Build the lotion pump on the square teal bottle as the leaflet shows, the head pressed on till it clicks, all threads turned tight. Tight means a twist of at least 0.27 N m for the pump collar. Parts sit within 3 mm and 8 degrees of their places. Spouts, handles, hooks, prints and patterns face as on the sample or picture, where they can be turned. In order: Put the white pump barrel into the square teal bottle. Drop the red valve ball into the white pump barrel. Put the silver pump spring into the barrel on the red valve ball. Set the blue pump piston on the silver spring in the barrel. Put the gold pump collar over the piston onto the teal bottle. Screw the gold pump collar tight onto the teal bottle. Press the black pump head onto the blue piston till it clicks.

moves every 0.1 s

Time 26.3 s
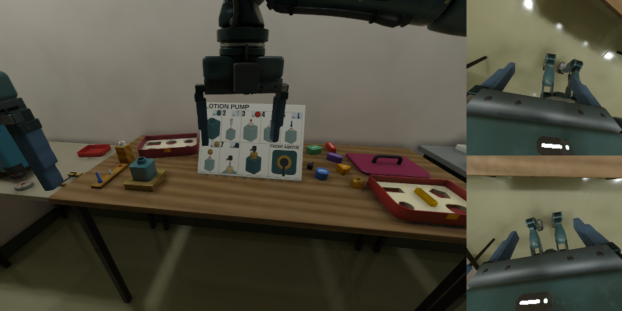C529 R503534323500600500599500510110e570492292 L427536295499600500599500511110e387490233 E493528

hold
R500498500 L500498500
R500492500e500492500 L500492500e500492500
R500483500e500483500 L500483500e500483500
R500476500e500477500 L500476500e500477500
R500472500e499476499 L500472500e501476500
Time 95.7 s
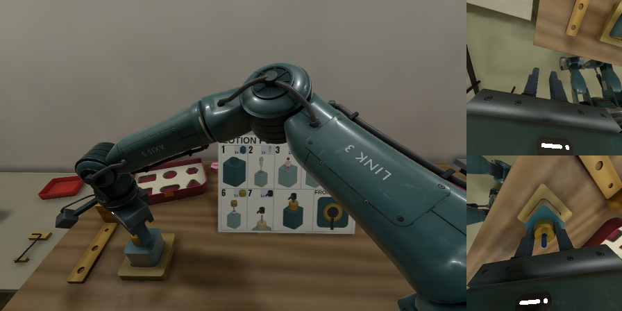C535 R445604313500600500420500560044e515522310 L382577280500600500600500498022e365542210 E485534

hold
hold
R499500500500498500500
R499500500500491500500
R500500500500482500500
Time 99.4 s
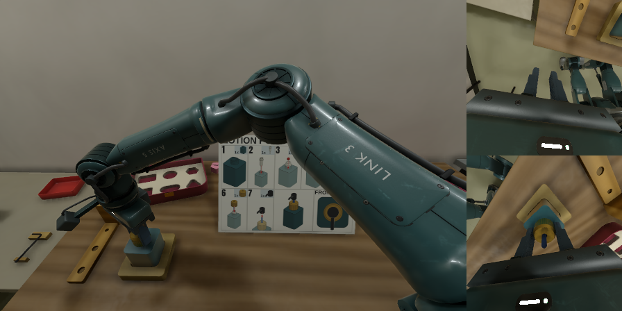C535 R444604313500600500416500555042e515522310 L382578280500600500600500498022e365542210 E485534

hold
R499499500500501500500
hold
hold
hold
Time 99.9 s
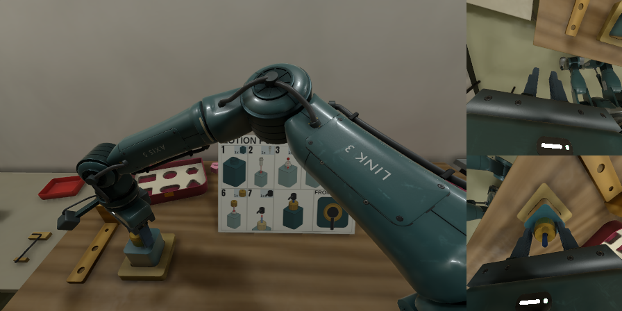C535 R445604313500600500417500556051e515522310 L382578280500600500600500498022e365542210 E485534

R500494499
R500486499
R500471500
R503461500
R515461501499502501500
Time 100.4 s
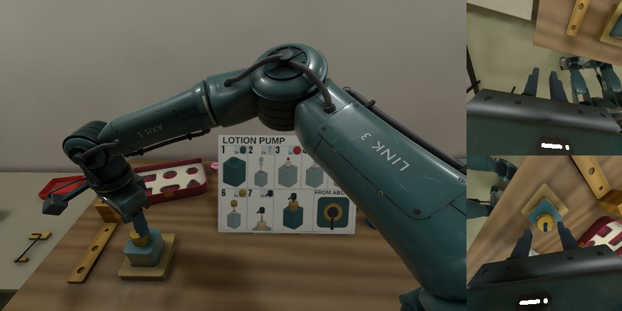C535 R445592313500600500418500557051e517516309 L382578280500600500600500498022e365542210 E485534

R530470501498503501486
R544485502497504501500
R552499502497504501500
R556506502497505502500
R556507502497505502500
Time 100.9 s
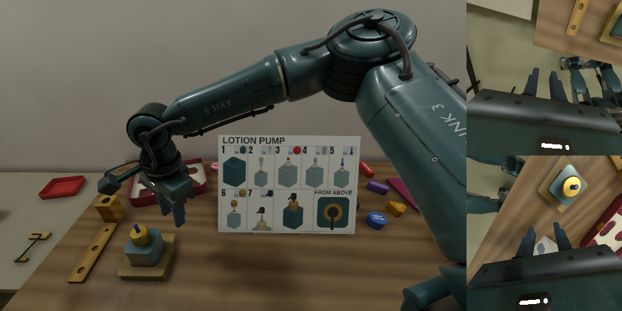C535 R470588313496600496422500563037e540508314 L382578280500600500600500498022e365542210 E485534

R555507502498504502500
R555507502498504501500
R555507502498504501500
R555507502497505501500e555502492
R556508502497505501500
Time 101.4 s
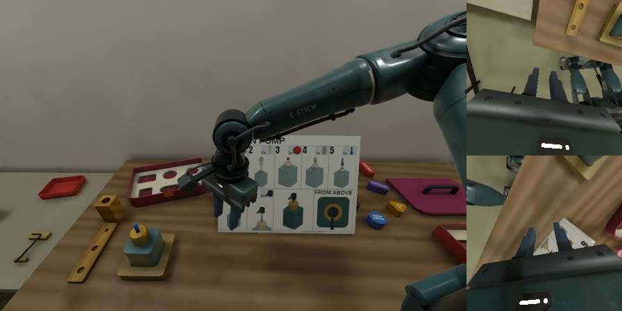C535 R498591314492599492428500569037e570508313 L382577280500600500600500498022e365542210 E485534

R555507502498504502500
R555507502498504502500
R555507502498504502500e560526478
R555507502497504501500e561536474
R556507503498505501500e557539467
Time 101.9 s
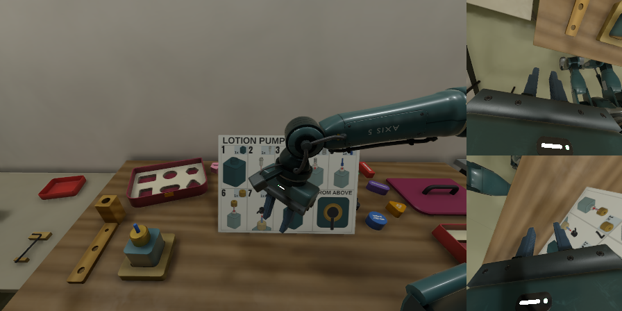C535 R527595314487599489433500574037e601519302 L382578280500600500600500498022e365542210 E485534

R555507503498505501500e552539461
R556507503498505502500e546538455
R556507503498504502500
R556507502498504501500
R555506503498504501500
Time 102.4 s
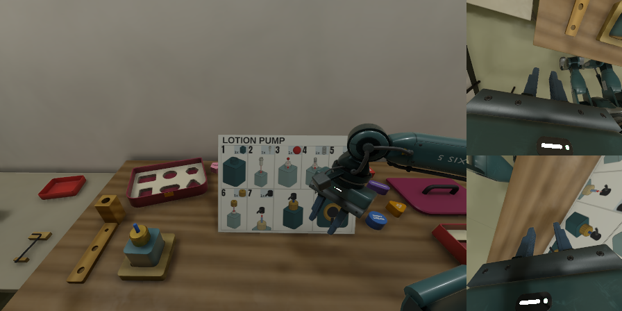C535 R556598315483598487439500579037e623538279 L382577280500600500600500498022e365542210 E485534

R555506503498505502500
R555507503498505502500
R556507504498505502500
R556507505498504502500e505519470
R555507506499504502500e502517477
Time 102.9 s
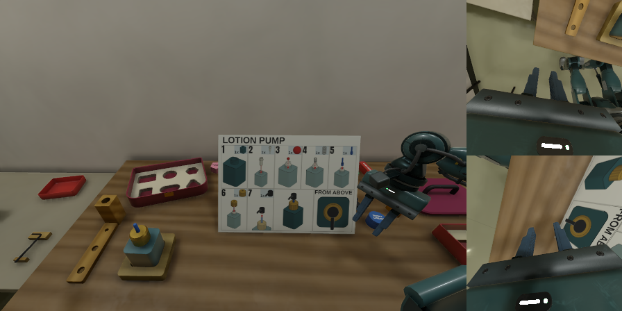C535 R584601316477596485446500584037e630550258 L382577280500600500600500498022e365542210 E485534

R553508512499504501500e501509488
R551509519499504501500e500499501
R545511530
R536511540
R522511549500500499500
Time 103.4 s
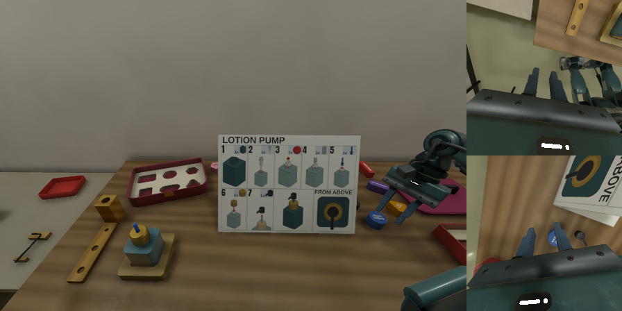C535 R607607330474595485450500586037e629548261 L382577280500600500600500498022e365542210 E485534

R510511555
R502513555
R498515551e473489555 Le500499500
R495518537
R493519522
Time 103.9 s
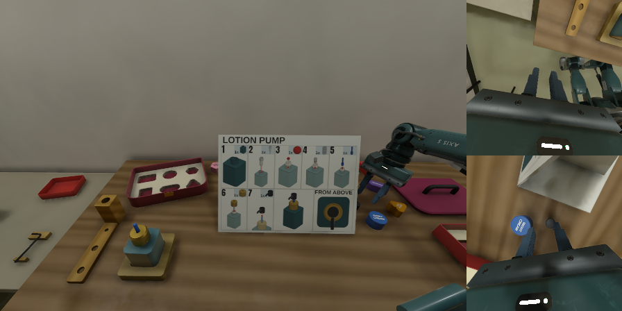C536 R608615352475595484450501586037e619540287 L382577280500600500600500498022e365541209 E485534

R494512509
R496505504
hold
R499501501
hold
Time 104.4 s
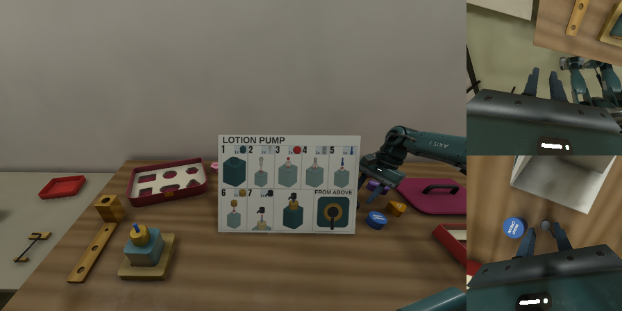C535 R607617353475596485450500586037e617541290 L382577280500600500600500498022e365541210 E485534

hold
hold
R498505500500499500500
R497511500500497500500
R497517500500497500500
R498520500500498500500
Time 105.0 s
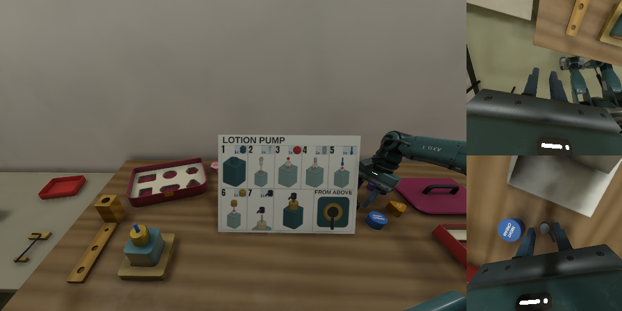C535 R606622353475596485447500585037e616542291 L382577280500600500600500498022e365541210 E485534

R499517500
R500512500
R500506501
hold
R500500500
R500500499500500500463
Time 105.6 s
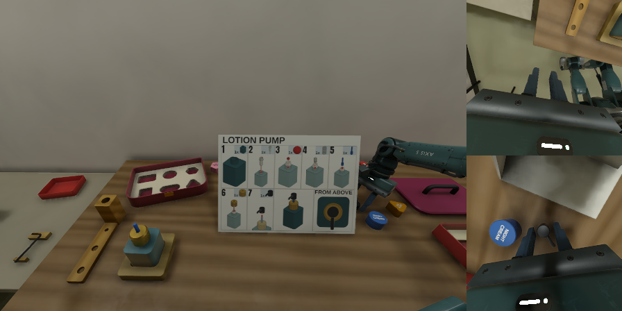C535 R606627353475596484447500585037e615544293 L382577280500600500600500498022e365541210 E485534

hold
R500500500
hold
hold
hold
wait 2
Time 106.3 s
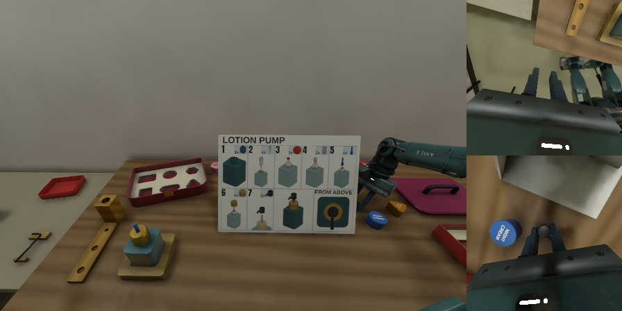C535 R606627353475596484447500585023e615544293 L382577280500600500600500498022e365541210 E485534

R501495500
R502489500
R503479500
R505472498500499500500
R506468488500497500500
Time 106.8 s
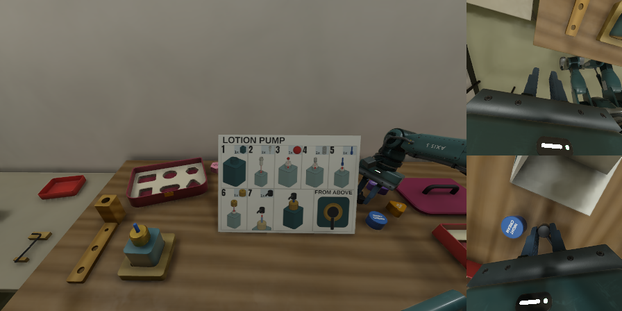C535 R607618353476596484446500584023e617542290 L382577280500600500600500498022e365541210 E485534

R505469477500495500500
R504477468500490500500
R504486464499485500500
R503492462499482500500
R503493461499481500500
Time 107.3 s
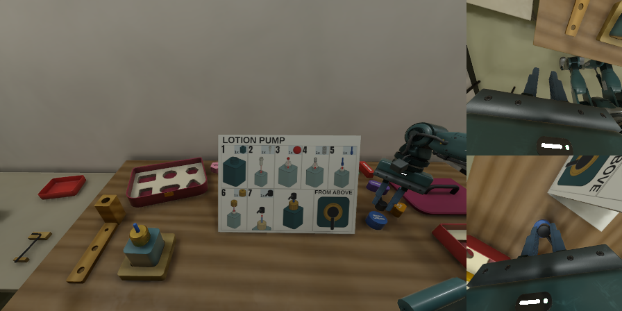C535 R609608335480596479428500569023e625542274 L382577280500600500600500498022e365541210 E485534

R502494461500482500500
R501493462500482501500
R497493462499482501500
R492492464499482500500e505512472
R485492467499482499500e503513477
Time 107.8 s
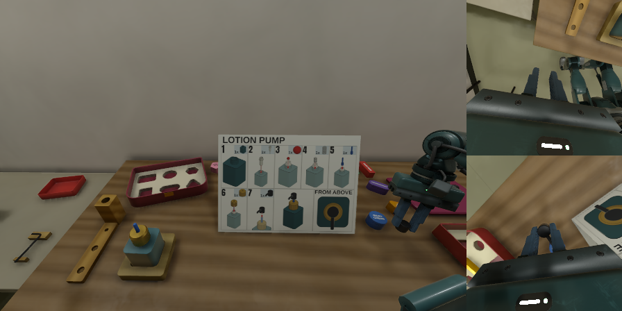C535 R607604316488596474410500543023e630548258 L382577280500600500600500498022e365541210 E485534

R479492471500482500500
R473493477500482500500
R469493483499482500500
R466494489499482500500
R467495494499483501500
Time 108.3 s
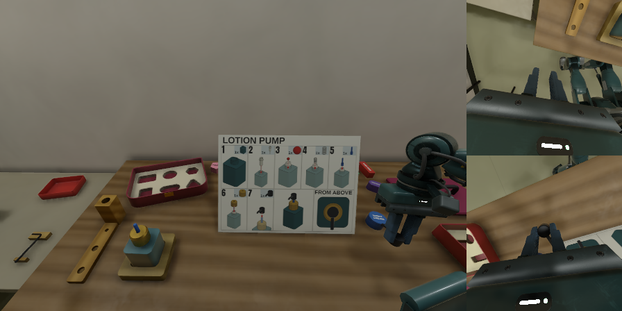C535 R592601307497596471401501511023e630549256 L382577280500600500600500498022e365541210 E485534

R473496498500487501500
R482497499500492500500
R491499500500496500500
hold
hold
hold
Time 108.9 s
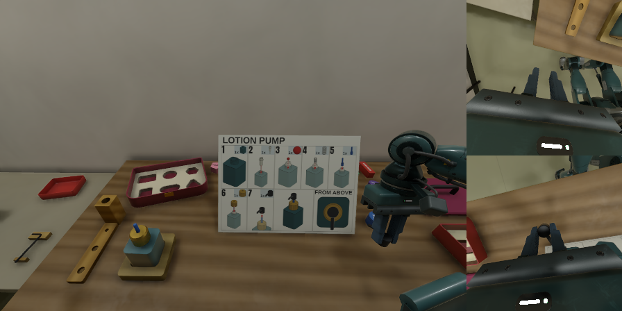C535 R585600306500596471400500500023e629547261 L382577280500600500600500498022e365541210 E485534

R494499500500497500500
R486498500500492500500
R476497501500486500500
R469496501500483500500
R466496501500481500500
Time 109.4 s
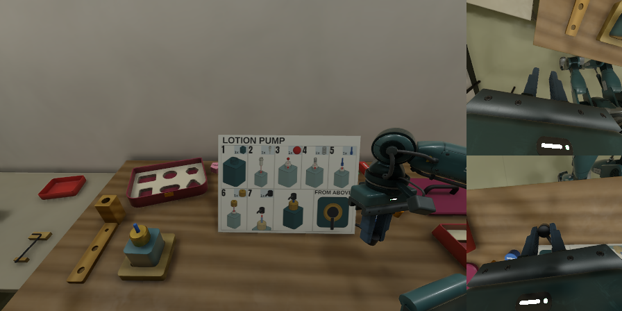C535 R577599307505596471401500483023e627543269 L382577280500600500600500498022e365541210 E485534

R465496500500481501500
R466496501500480501500
R466496501500480500500e481481535
R465496501500481500500
R465495501500481500500
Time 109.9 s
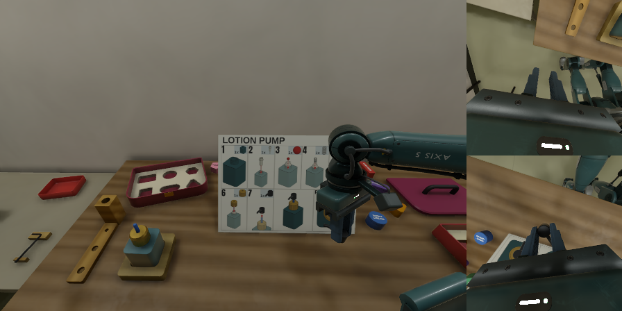C535 R559597307515596475413500450023e618535288 L382577280500600500600500498022e365541210 E485534

R465496501500481500500
R466496502500481501500
R465496501500480501500
R465496501500480500500
R465496502500481500500e462487526
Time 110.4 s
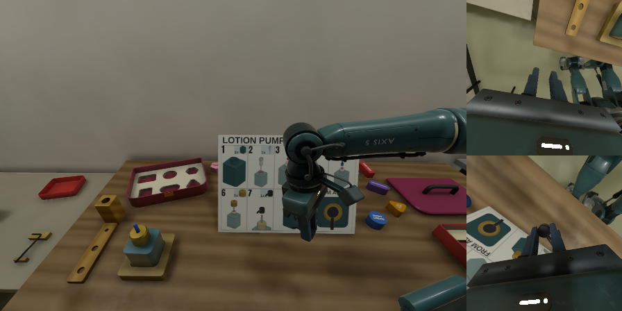C535 R541595308523596481437500423023e601528305 L382577280500600500600500498022e365541210 E485534

R465496502500481500500e462489523
R465496502500481501500e462489519
R465496501500480501500e462492517
R465495502500481500500
R465496502501481500500
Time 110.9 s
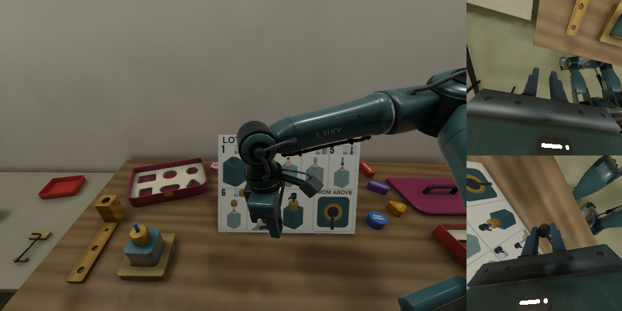C535 R522592309528596490467500406023e581523316 L382577280500600500600500498022e365541210 E485534

R465496502500481500500
R464496502500480500500
R464496502500480500500
R464496502500480501500
R465496502500481501500
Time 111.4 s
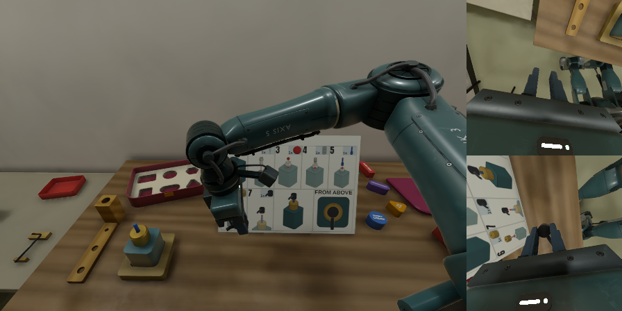C535 R504590311529596500502500400023e561522320 L382577280500600500600500498022e365541210 E485534

R464496502500481500500
R464496501501481500500
R464496501501480500500
R464496502500480500500
R464496502500481500500e468497494
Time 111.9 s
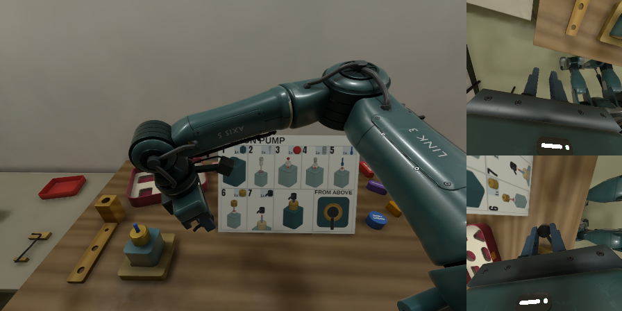C535 R485588312528595511536500407023e543522320 L382577280500600500600500498022e365541210 E485534

R464496502500481501500
R463496502500480501500
R463496502500480500500
R463496501500481500500
R463496501500481500500
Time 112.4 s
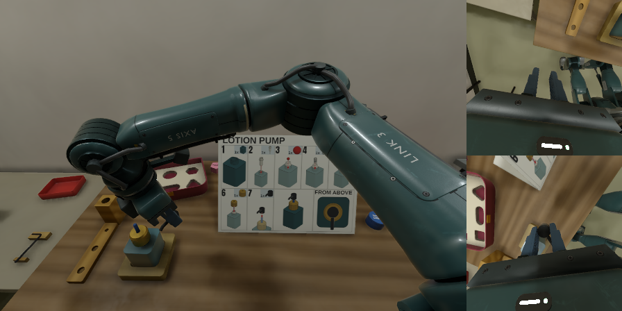C535 R466586313522596519566499425023e527522316 L382577280500600500600500498022e365541210 E485534

R464496501500480501500
R463496502501480501500
R464497501501481500500
R469502501500485500500
R476506501500489500500
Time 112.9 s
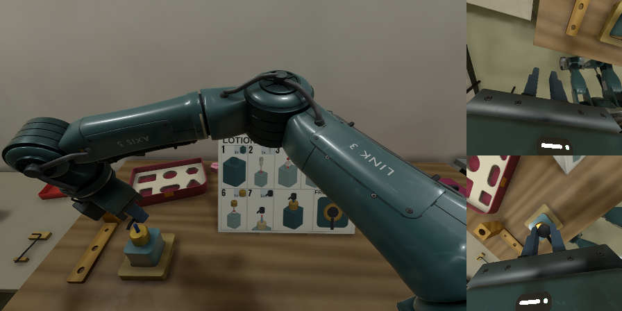C535 R448585314515596525587499450023e514524310 L382577280500600500600500498022e365541210 E485534

R486506501500494501500
R495504500
hold
hold
hold
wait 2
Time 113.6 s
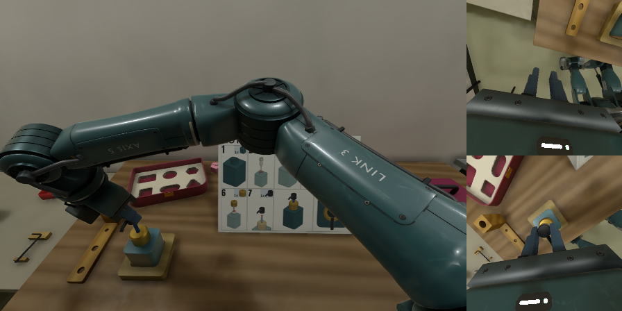C535 R444587314513596526589500455023e511525309 L382577280500600500600500498022e365541210 E485534

R500503499
R501506498
R501509498
R500510500500501500500
R500511501
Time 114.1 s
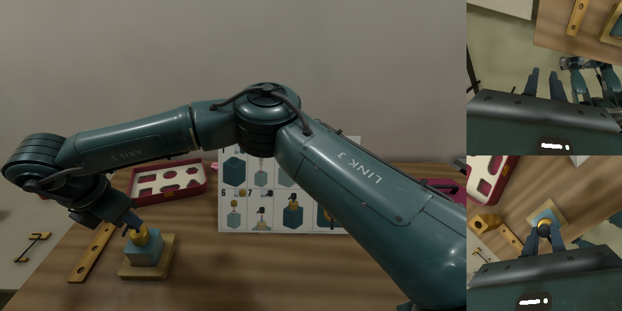C535 R444590313513596526589500454023e511527309 L382577280500600500600500498022e365542210 E485534

R500511501
R501513501
R501515501
R501518501
R501520501
